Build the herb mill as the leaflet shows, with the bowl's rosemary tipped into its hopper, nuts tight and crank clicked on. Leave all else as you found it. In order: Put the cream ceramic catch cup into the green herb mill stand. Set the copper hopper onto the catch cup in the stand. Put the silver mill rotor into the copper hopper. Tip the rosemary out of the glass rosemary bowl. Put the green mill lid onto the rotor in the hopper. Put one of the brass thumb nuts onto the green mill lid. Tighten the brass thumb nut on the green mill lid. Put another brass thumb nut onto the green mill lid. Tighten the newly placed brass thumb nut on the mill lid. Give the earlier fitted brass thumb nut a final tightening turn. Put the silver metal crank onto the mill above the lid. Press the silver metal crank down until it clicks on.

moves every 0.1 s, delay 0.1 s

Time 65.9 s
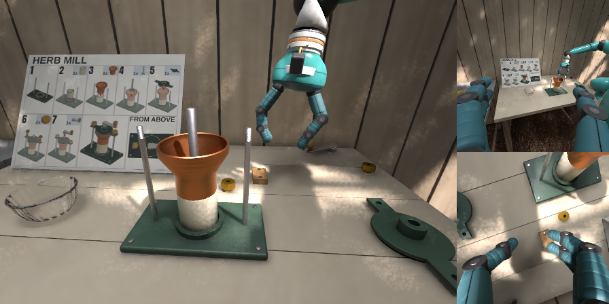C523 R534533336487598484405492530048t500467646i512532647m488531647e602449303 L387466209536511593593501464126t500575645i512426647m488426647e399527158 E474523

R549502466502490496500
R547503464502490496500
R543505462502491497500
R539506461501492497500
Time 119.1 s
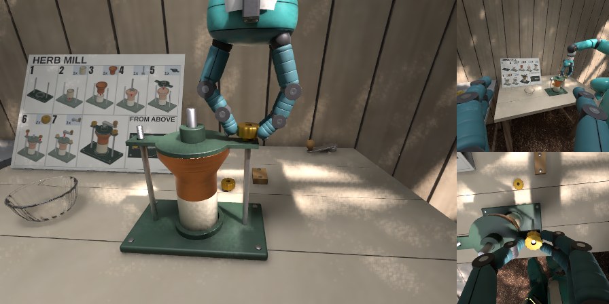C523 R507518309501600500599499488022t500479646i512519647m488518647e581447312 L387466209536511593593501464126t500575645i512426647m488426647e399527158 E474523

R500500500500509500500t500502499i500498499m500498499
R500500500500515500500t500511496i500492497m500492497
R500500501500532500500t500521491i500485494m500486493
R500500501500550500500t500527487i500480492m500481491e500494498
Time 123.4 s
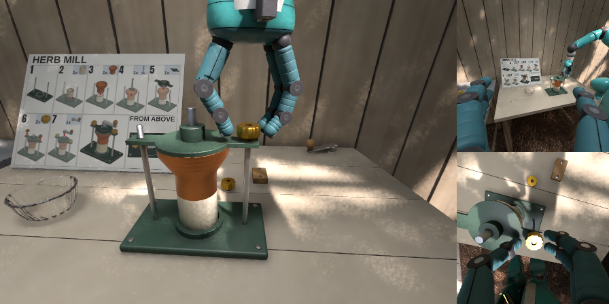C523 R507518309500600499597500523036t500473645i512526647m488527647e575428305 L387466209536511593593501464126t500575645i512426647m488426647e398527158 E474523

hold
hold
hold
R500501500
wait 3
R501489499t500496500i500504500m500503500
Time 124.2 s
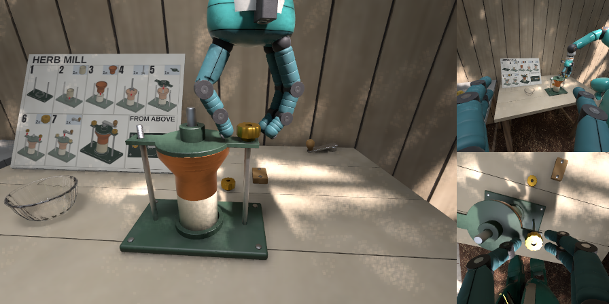C523 R507518309500600499597500523037t500473645i512526647m488527647e575428305 L387466209536511593593501464126t500575645i512426647m488426647e398527158 E474523

R500479500500498500500
R499478504500487500500i500503500
R499483508500476500500
R498489512500469500500
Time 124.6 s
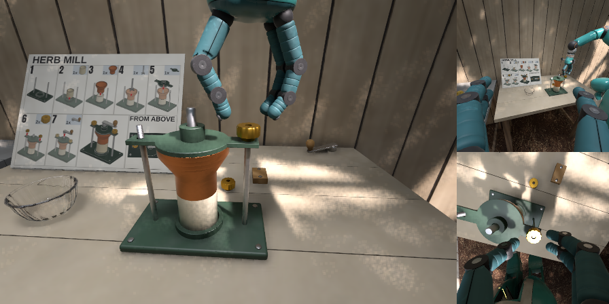C523 R507510311500600499593500536043t500469645i512530647m488529647e577426304 L387466209536511593593501464126t500575645i512426647m488426647e398527158 E474523

R497494515500466500500
R497498517500464500500e497506504
R497500517500464500500e497506504
R497502517500464501500e496508505
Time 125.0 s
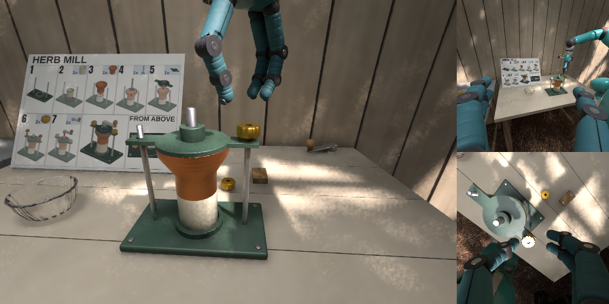C523 R506508317501600499564500577044t500469645i512530647m488530647e577429306 L387466209536511593593501464126t500575645i512426647m488426647e398527158 E474523

R497504517500464501500
R497503516501464500500
R497504516501464500500
R497506515500464500500
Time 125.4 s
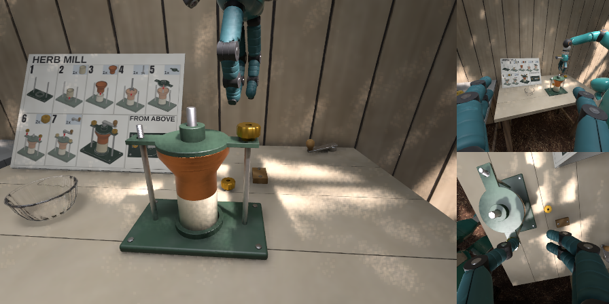C523 R505509324501600500514500599044t500469645i512530647m488530647e575434308 L387466209536511593593501464126t500575645i512426647m488426647e398527158 E474523

R498507515500465500500e496508504
R498507515500465501500e496508504
R497508514500464501500e496508504
R497511513500464500500
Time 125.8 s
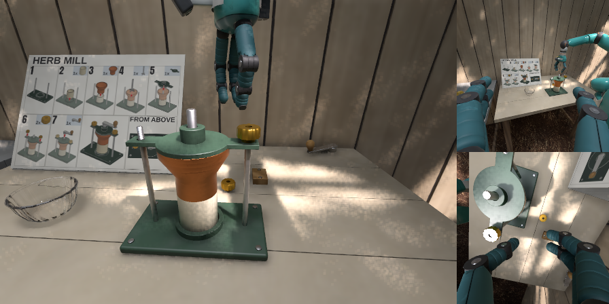C523 R504513331500600499462501592044t500469645i512530647m488530647e573439310 L387466209536511593593501464126t500575645i512426647m488426647e399528158 E474523

R497509513501464500500
R498512512501464500500
R498513511500464501500
R498515510500464500500e496511504
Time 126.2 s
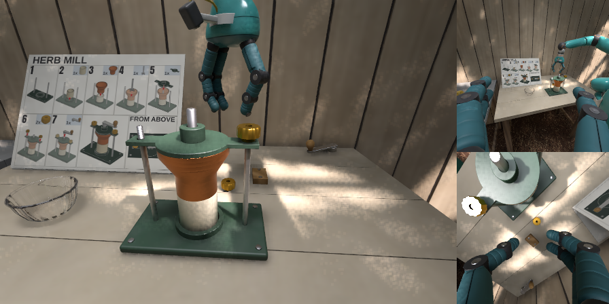C523 R503517336501600500419500559044t500469645i512530647m488530647e572444313 L387466209536511593593501464126t500575645i512426647m488426647e398527158 E474523

R498516510501464500500e495511504
R498518508500465500500e496512504
R498520506500465500500e496513504
R498524504500464500500e496514504
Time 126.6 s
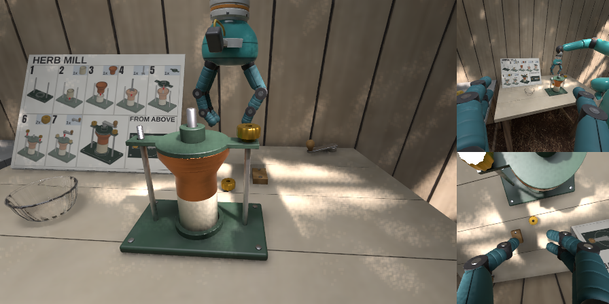C523 R502525340501600500400501509044t500469645i512530647m488530647e569449315 L387466209536511593593501464126t500575645i512426647m488426647e398527158 E474523

R498525503500465501500e497515503
R499529500501467500500e498516503
R499528498501472500500e498515503
R500526496500482500500e498514503
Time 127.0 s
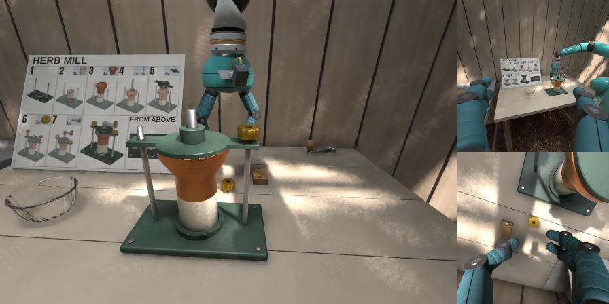C523 R501537341500600500408501460044t500469645i512530647m488530647e568457316 L387466209536511593593501464126t500575645i512426647m488426647e399528158 E474523

R500518497500491500500e499509501
R500509498
hold
hold
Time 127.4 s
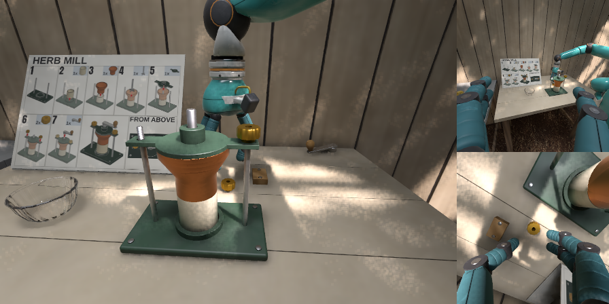C523 R501543340501600500414501448044t500469645i512530647m488530647e567459316 L387466209536511593593501464126t500575645i512426647m488426647e399528158 E474523

R500500500
hold
hold
R501508500500500501500
R502516500
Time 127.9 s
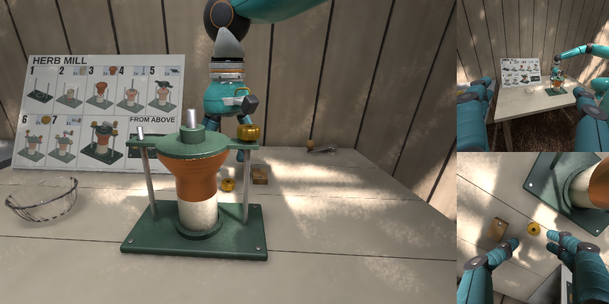C523 R502545340500600500414500449044t500469645i512530647m488530647e568460317 L387466209536511593593501464126t500575645i512426647m488426647e399528158 E474523

R502521499
R500521497
R500518497
R500512497
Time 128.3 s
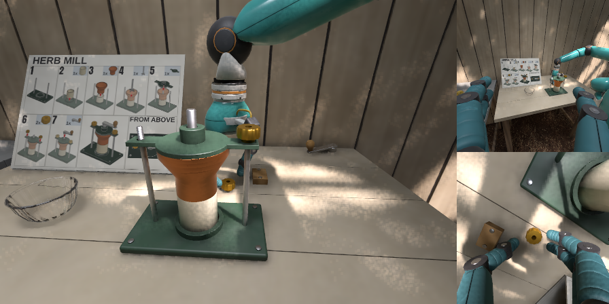C523 R502553339500600500414500449044t500469645i512530647m488530647e567465317 L387466209536511593593501464126t500575645i512426647m488426647e399528158 E474523

R500506499
hold
R500500500
hold
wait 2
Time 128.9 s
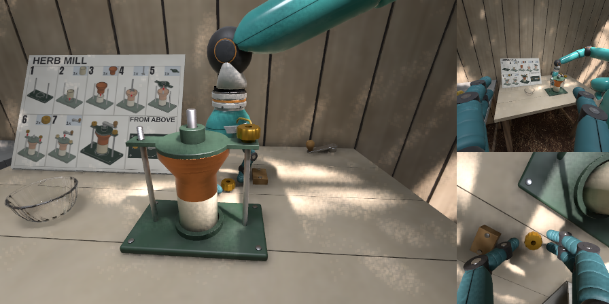C523 R502555338500600500414500449044t500469645i512530647m488530647e567465317 L387466209536511593593501464126t500575645i512426647m488426647e399528158 E474523

R500499499500499500500t500505500i500495500m500494500
R500498499
Ri500495500
Rt500505500i500495500m500494500
Rt500505500i500495500m500494500
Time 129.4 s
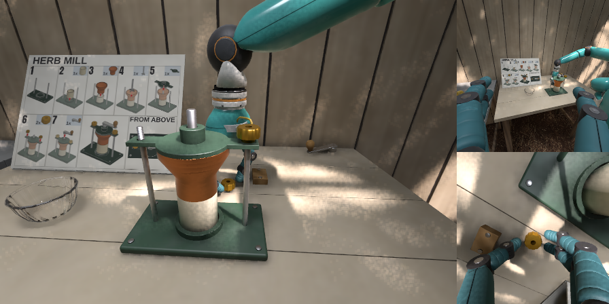C523 R502554338500600500415500448034t500474645i512525647m488524647e567465317 L387466209536511593593501464126t500575645i512426647m488426647e399528158 E474523

Ri500495500m500494500
Rt500504500i500495500m500494500
Rt500504500i500495500m500494500
Rt500504500i500495500m500494500
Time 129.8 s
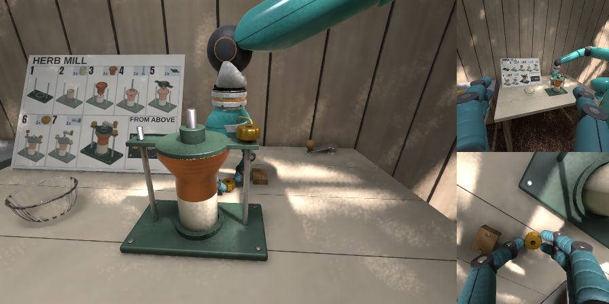C523 R502554338500600500415500448023t500479645i512520647m488518647e567465317 L387466209536511593593501464126t500575645i512426647m488426647e399528158 E474523

Rt500499500i500495500m500499499
Rt500501500i500499500m500497499
Rt500509497i500494498m500492497
R500499500t500516494i500491496m500488496
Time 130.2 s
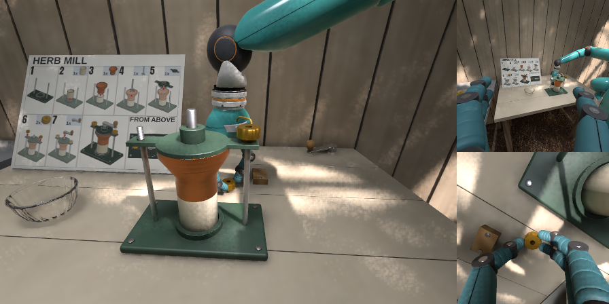C523 R502554338500600500415500448021t500479646i512517647m488516647e567465317 L387466209536511593593501464126t500575645i512426647m488426647e399528158 E474523

R501489502
R500476504500497500500i500490497m500488496e503486499
R499462506500488500500e503479498
R498452506499478500500t500514495i500490496m500487495e504478497
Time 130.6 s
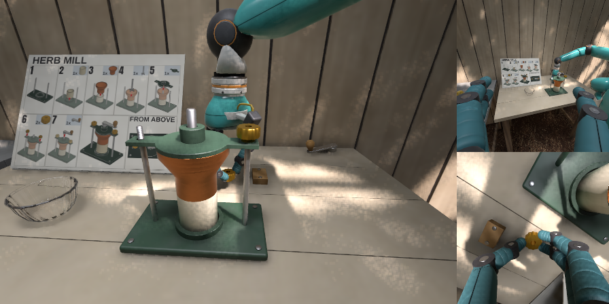C523 R502545340500600500419500441018t500481645i512516647m488516647e568460317 L387466209536511593593501464126t500575645i512426647m488426647e398527158 E474523

R495446504499468500500t500516494i500488495m500485494e502477496
R492447499500461500500t500518493i500487495m500484494e499479496
R488452494500458500500t500519492i500487495m500483494e494483497
R485458489500456500500e492485497
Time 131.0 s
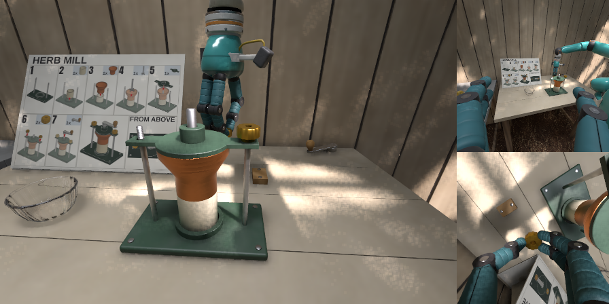C523 R498522340499600499462499408018t500481645i512515646m488516647e568451315 L387466209536511593593501464126t500575645i512426647m488426647e398527158 E474523

R483467485500456500500e489488498
R482471482500456500500e488490498
R480476479500456500500e487492498
R479480477500456500500e484494498
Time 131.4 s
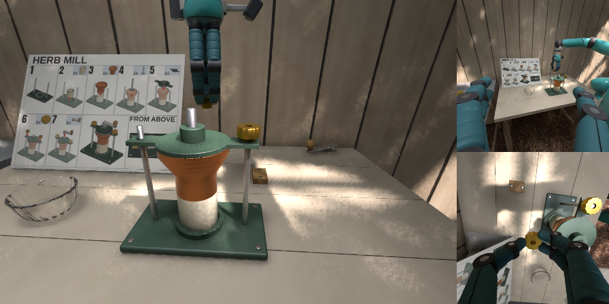C523 R490509332500600499527499404017t500481645i512515646m488515647e563446314 L387466209536511593593501464126t500575645i512426647m488426647e398527158 E474523

R478486474500456500500e482497499
R477489473500457501500e481498499
R476493472499457501500e479500499
R476496472499457501500e478501499
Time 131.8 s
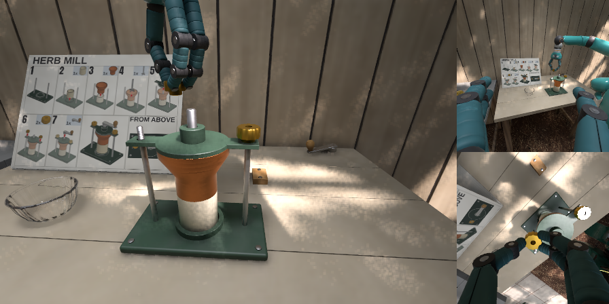C523 R480504320500600499581499441017t500481645i512515646m488515647e555445313 L387466209536511593593501464126t500575645i512426647m488426647e399527158 E474523

R479504475500461500500e480505499
R484510480500468500500e484508500
R491513489500480501500e492508501
R498517497499492501500e498509502
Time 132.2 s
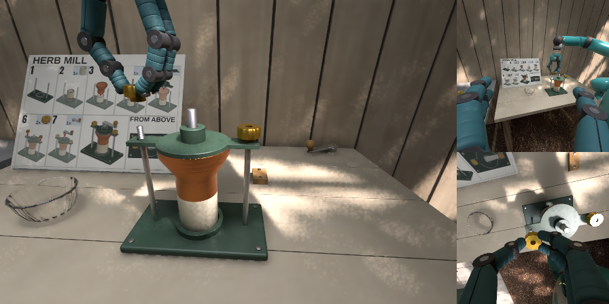C523 R473507312500600499599499484017t500481645i512515646m488515647e548448314 L387466209536511593593501464126t500575645i512426647m488426647e399527158 E474523

R500510500e500505501
R500502500500499500500
R500501500
hold
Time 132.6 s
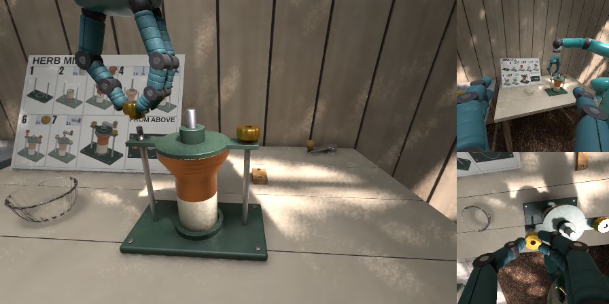C523 R473510312500600498599500487017t500481645i512515646m488515647e548449314 L387466209536511593593501464126t500575645i512426647m488426647e399528158 E474523

hold
hold
R500505500
R499509500500501500500
R499510500
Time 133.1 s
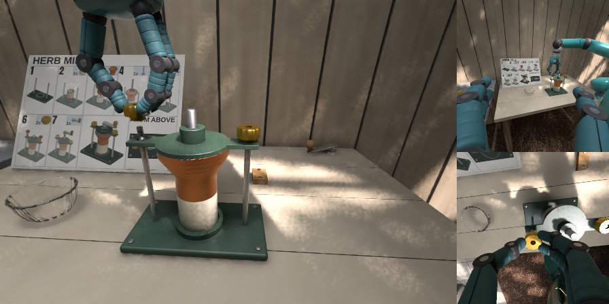C523 R473512312500600498599500486017t500481645i512515646m488515647e547451314 L387466209536511593593501464126t500575645i512426647m488426647e399528158 E474523

R500507500
R500505500
R500505501
R500505501
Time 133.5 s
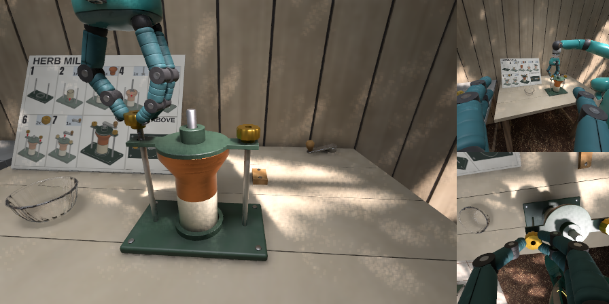C523 R473514312500600498599500486017t500481645i512515646m488516647e547451314 L387466209536511593593501464126t500575645i512426647m488426647e399528158 E474523

R501505501
hold
hold
R501502501
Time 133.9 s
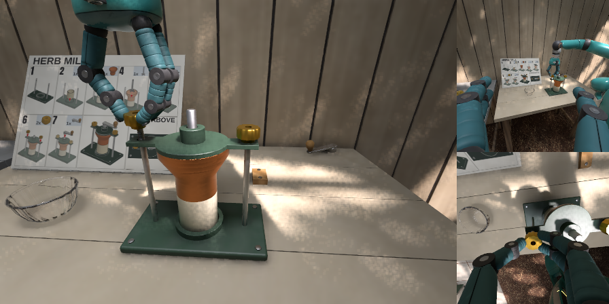C523 R473514312500600498599500486017t500481645i512515646m488516647e547451314 L387466209536511593593501464126t500575645i512426647m488426647e399528158 E474523

R501499501
R500498501
R500496500
hold
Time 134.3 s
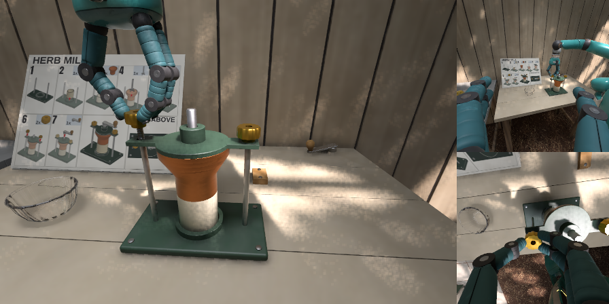C523 R473513312500600498599500486017t500481645i512515646m488516647e547451314 L387466209536511593593501464126t500575645i512426647m488426647e399527158 E474523

hold
hold
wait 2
R500500501
R500501501500499500500
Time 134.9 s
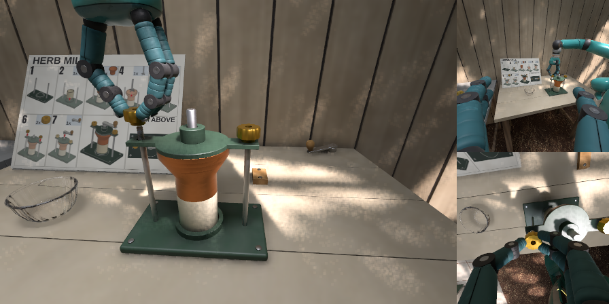C523 R473512312500600498599500486017t500481645i512515646m488516647e547451314 L387466209536511593593501464126t500575645i512426647m488426647e399527158 E474523

R500504501
R500506500
R500505500
R500503500
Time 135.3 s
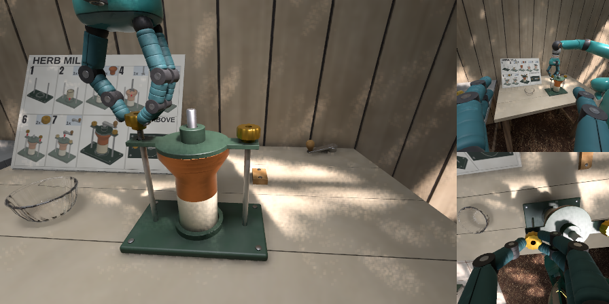C523 R473514312500600498599500487017t500481645i512515646m488516647e547452314 L387466209536511593593501464126t500575645i512426647m488426647e399527158 E474523

R500502500
hold
hold
hold
R500503500t500523490i500484493m500479490
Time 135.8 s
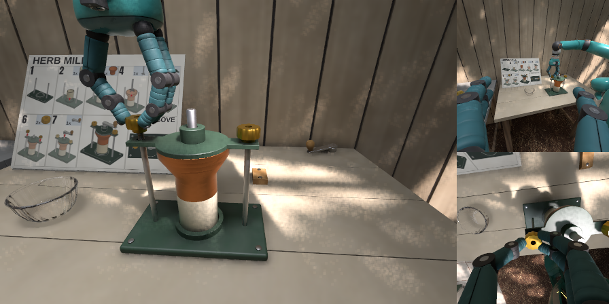C523 R473515312500600498599500487017t500481645i512515646m488516647e547452314 L387466209536511593593501464126t500575645i512426647m488426647e399528158 E474523

R500505500t500524489i500483493m500478490
R500505500
R500503500500504500500
R500502500500523500500e500496499
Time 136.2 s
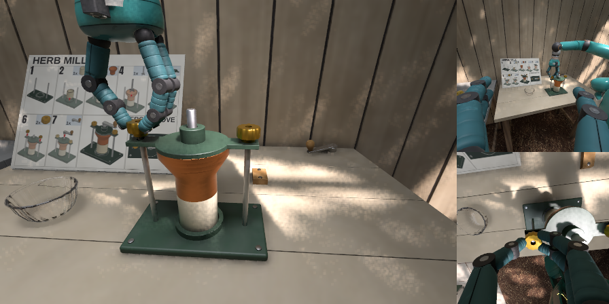C523 R473516312500600498599500485017t500481645i512515646m488515647e547453314 L387466209536511593593501464126t500575645i512426647m488426647e399528158 E474523

R500502500500544499500
R500502500500554499500
R500502500500555499500e500493499
R501502500500556499500
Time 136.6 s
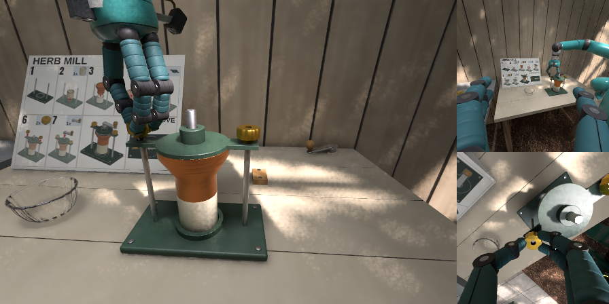C523 R473517312500600498564499423017t500481645i512515646m488515647e547450314 L387466209536511593593501464126t500575645i512426647m488426647e399528158 E474523

R501502500500557499500
R501502500500556499500e499492498
R500502499500556499500
R500502499500556498500
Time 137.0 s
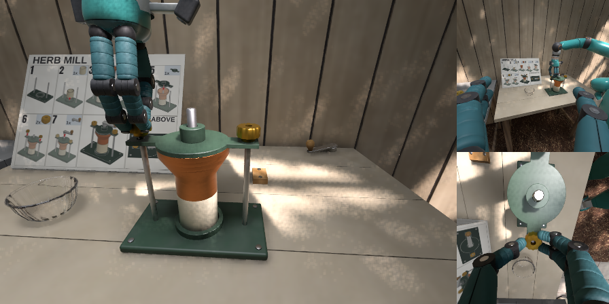C523 R473516312500600499485499401017t500481645i512515646m488515647e547447313 L387466209536511593593501464126t500575645i512426647m488426647e398527158 E474523

R501502500499556498500e498492497
R501502499500555499500
R501502499500556499500
R500502499500556499500e497491497
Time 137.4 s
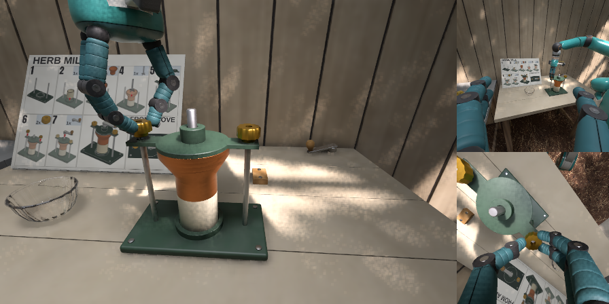C523 R473517312500600499417499445017t500481645i512515646m488515647e547444312 L387466209536511593593501464126t500575645i512426647m488426647e399527158 E474523

R500502499499557499500
R500502499499556499500e497490496
R500502499500555498500
R500502499500556498500
